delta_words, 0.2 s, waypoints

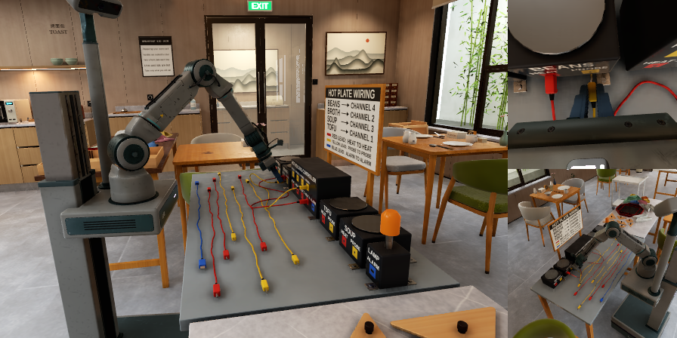R 103 402 1400, 49 87 6, 16 -1 -99, 12. Base. Camera 441, -1 24 97, 100 3 0

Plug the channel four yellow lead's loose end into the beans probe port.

R right 11 up 1 away 2 tipaway 0 close 12 B500500500
